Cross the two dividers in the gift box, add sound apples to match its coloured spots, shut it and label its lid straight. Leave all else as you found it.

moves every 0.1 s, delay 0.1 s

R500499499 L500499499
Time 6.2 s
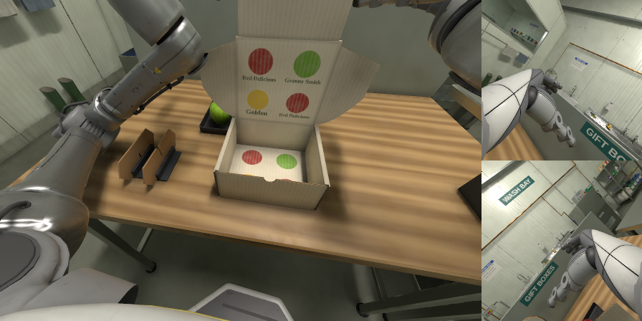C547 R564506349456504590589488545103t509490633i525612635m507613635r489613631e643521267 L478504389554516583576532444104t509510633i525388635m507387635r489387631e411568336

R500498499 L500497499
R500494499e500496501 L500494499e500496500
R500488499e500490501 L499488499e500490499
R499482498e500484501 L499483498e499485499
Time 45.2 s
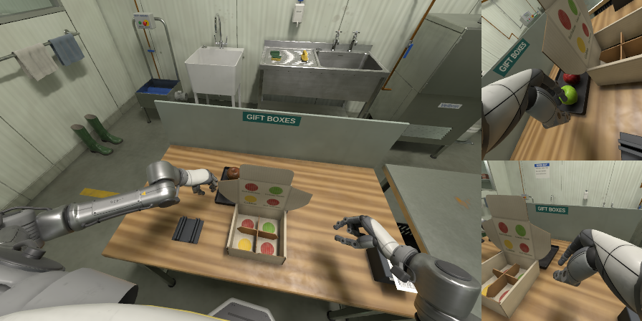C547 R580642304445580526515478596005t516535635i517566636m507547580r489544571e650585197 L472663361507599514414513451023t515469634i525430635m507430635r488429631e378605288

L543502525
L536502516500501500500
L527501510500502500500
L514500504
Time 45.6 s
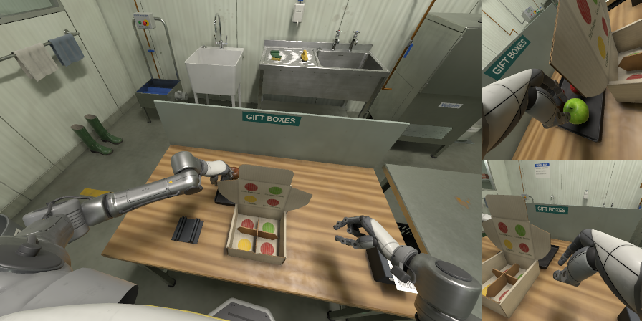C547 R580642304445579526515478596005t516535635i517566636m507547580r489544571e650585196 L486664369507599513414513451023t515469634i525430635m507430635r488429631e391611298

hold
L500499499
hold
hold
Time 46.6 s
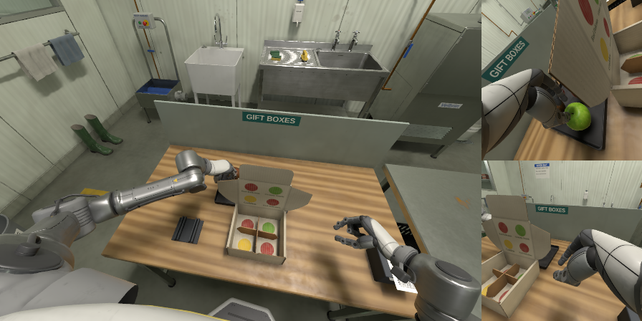C547 R580642304445579526515478596005t516535635i517566636m507547580r489544571e650585197 L487664370507599513414513451023t515469634i525430635m507430635r488429631e392611299

Lt500501500i500497501
Lt498510502i498487503m499509494r500505497
Lt496524502i497473503m499522474r500520484
Lt495533499i495467499m500523456r500528462
Lt495530497i494473496m501512460r500521453
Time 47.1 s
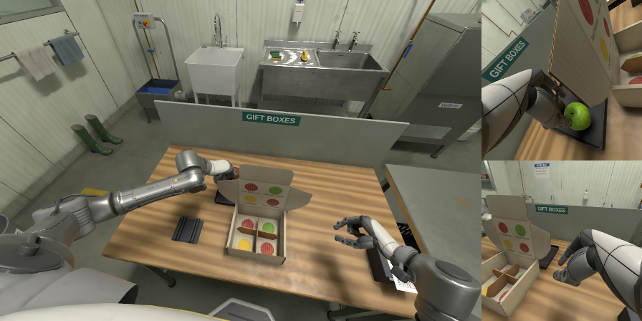C547 R580642304445579526515478596005t516535635i517566636m507547580r489544571e650585197 L487664370507599513414513451048t512491636i522403638m506452608r488451612e392611299

Li494485496m501502476r500506461
Lm500499488r501499482
Lm500500495r501500494
Lm500499497r501500496
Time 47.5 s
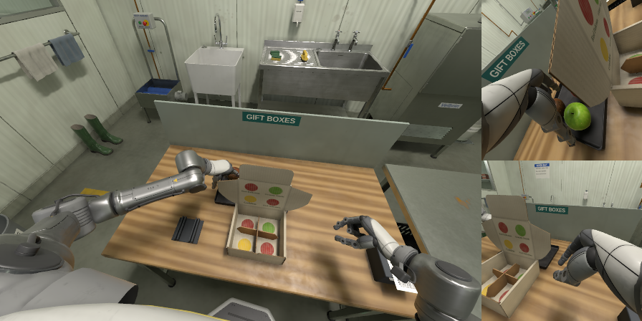C547 R580642304445579526515478596005t516535635i517566636m507547580r489544571e650585197 L487664370507599513414513451073t509509633i516388634m506453581r489457575e392611299

hold
Lr500499498
hold
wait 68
L500511500t500497500i500505501
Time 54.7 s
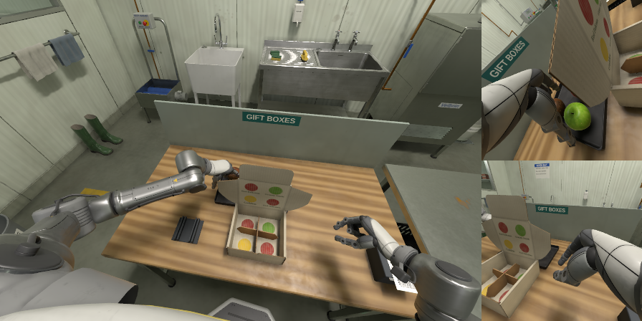C547 R580642304445579526515478596005t516535635i517566636m507547580r489544571e650585197 L487664370507599513414513451073t509510633i516388634m507453580r489457572e392611299

L500522502t501494500i500509501
L501528503t501494501
L502528503t501494500i500504500
L502527502t500495501i500503501m500500499r500500499
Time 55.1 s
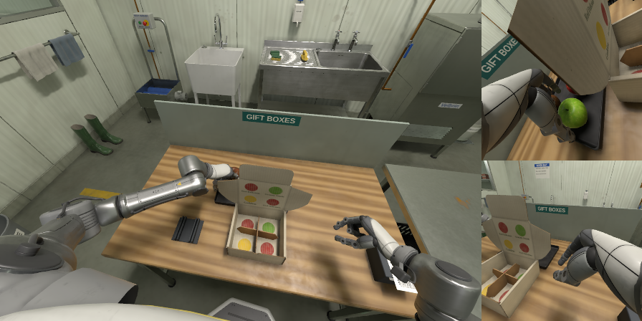C547 R580642304445579526515478596005t516535635i517566636m507547580r489544571e650585197 L488674371507599513414513451062t510503634i516397635m507453580r489457572e396615298

L501522502t500489501i500510501m500500497r500500497
L500513501t500499500i500499500m500501500r499500500
Lt499496500i500503500m500501500r499500500
Lt499504499i500494499m500500502r500500502
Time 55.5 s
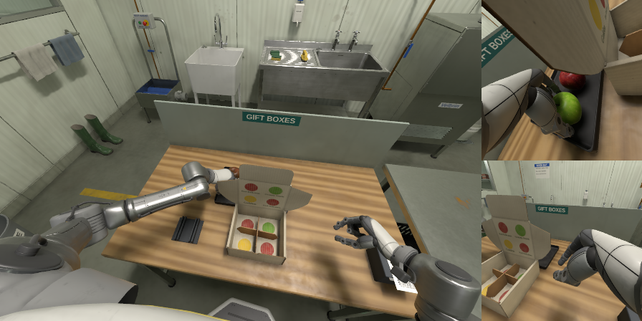C547 R580642304445579526515478596005t516535635i517566636m507547580r489544571e650585196 L488681372507599513414513451054t511497634i516401636m507453579r489457571e398617297

hold
Lt500501499i500499499
L500499499t501496500i500504500
Lt501495500i500505500
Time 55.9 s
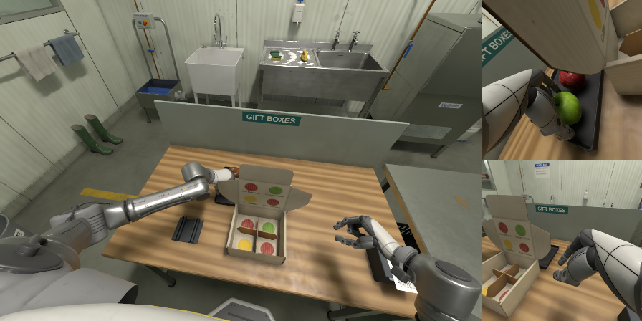C547 R580642304445579526515478596005t516535635i517566636m507547580r489544571e650585197 L488681372507599513414513451055t511497634i516400635m507453580r489457572e398618297

Lt501495500i500506500
Lt501495500i500505500
Lt500501500i500505500
Lt500502500i500505500
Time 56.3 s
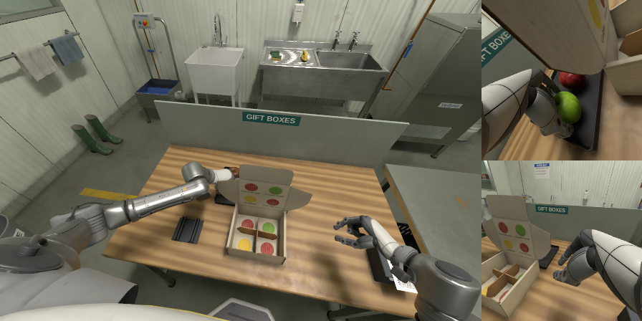C547 R580642304445579526515478596005t516535635i517566636m507547580r489544571e650585197 L489681372507599513414513451048t511493634i516406635m507453581r489457572e398618297

Lt500495500i500503500m500500499r500500499
Lt501488500i501508500m500500497r500500497
Lt501483500i501513500m500500496
L499497499t501484500i501514500r500500497
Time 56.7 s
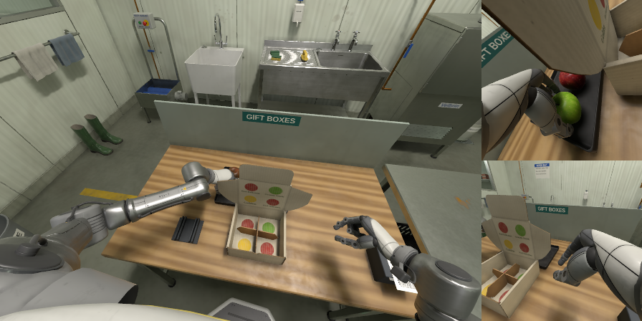C547 R580642304445579526515478596005t516535635i517566636m507547580r489544571e650585197 L488681372507599513414513451046t512492634i516408635m507453578r489457570e398618297

L499490499t501485499i501516499m500500497r500500497
L498481498500499499500t501485499m500500497r500500497
L492474494500498498500t501485499m500500497r500500497
L483473487500497497500t501485499m500500497r500499497
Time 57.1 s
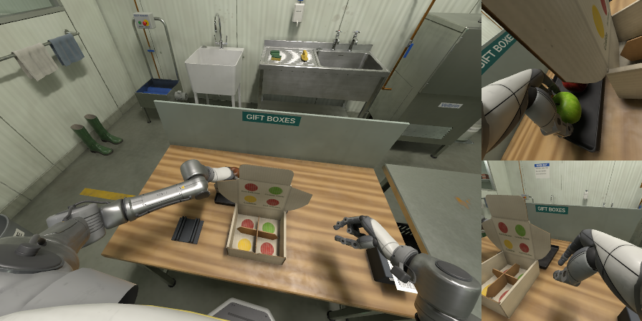C547 R580642304445579526515478596005t516535635i517566636m507547580r489544571e650585196 L487674371508599513415514450045t512492634i517409636m507453574r489457566e395616296

L472477477500496497500t501485499m500500497r500499497
L464481468500496497500t501485499m500500497r500499497
L460485462500497497500t501485499m500500497r500499497
L463486458500497497500t501484499m500499497
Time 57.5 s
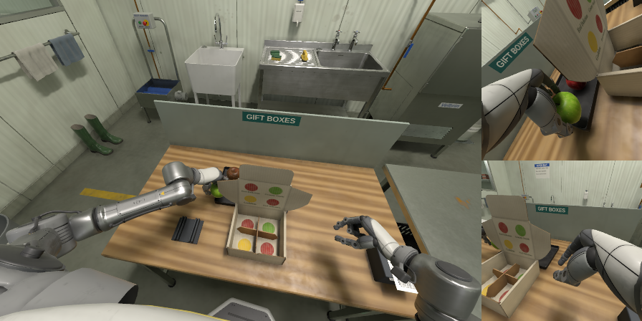C547 R580642304445579526515478596005t516535635i517566636m507547580r489544571e650585196 L474666359512598514418518445045t512492634i517409636m507453570r489455562e381611283

L472486454500498498500t501484499r500499499
L484484452500498498500t501484499r500498499
L504482453t501484499
L523481458t501485499
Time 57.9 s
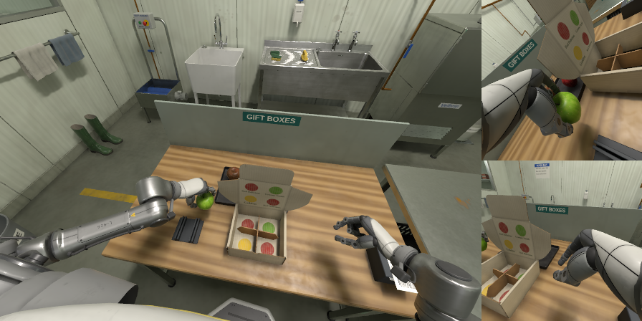C547 R580642305445579526514478596005t516535635i517566636m507547580r489544571e650585197 L468660341514598515420520443045t512492634i517409636m507452568r489453560e372608266

L539483466t501484499
L548486474t501484499
L553490482499501501500t501484499
L554493487499502501500t501484499
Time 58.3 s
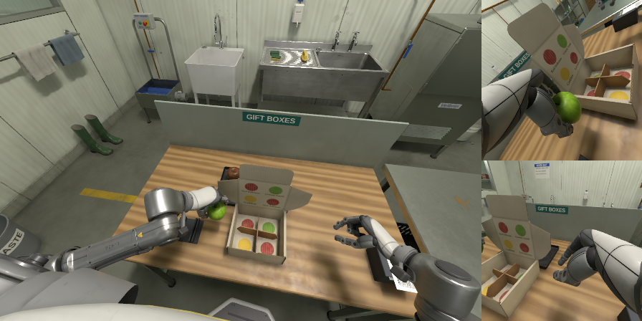C547 R580642305445579526515478596005t516535635i517566636m507547580r489544571e650585197 L483654330514598515420520443045t512492634i517409636m507452568r489453560e379618264

L556496490499503501500t501484499
L556499493500503502500t501484499
L556502496500503502500t501485499
L555503498500503502500t501485499
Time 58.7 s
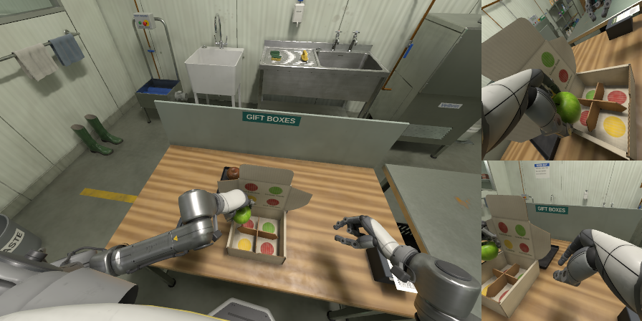C547 R580642305445579526515478596005t516535635i517566636m507547580r489544571e650585197 L509654327511598514417517446045t512492634i517409636m507452568r489453560e405634275

L552504500500504502500t501484499
L547504500500503502500t501484500
L537504500500502502500t501484500
L526502500500502501500t501484499
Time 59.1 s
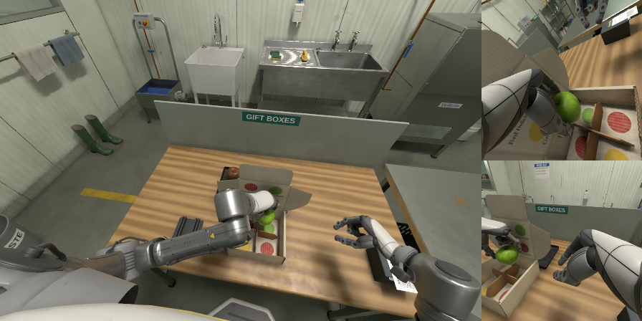C547 R580642304445579526515478596005t516535635i517566636m507547580r489544571e650585197 L527656327508599513415514449045t512492634i517409636m507452568r489453560e421638281

L512500500t501484499
Lt501484499
Lt501485499i500514499
Lt501485499
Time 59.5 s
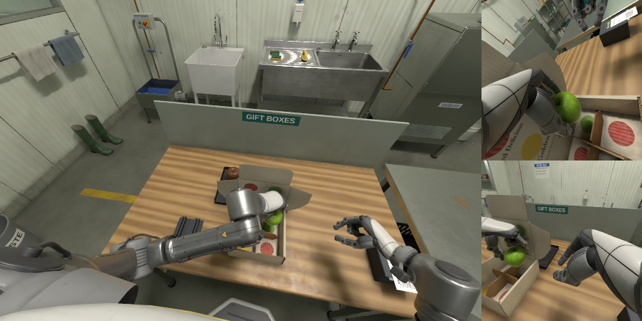C547 R579642304445579526515478596005t516535635i517566636m507547580r489544571e650585197 L533657327507599513414513450045t512492634i517409636m507452568r489453560e428638284

Lt501485499
Lt501484499i501515499
L499504500t501484499
L500514502t501484499
L500524504t501484499
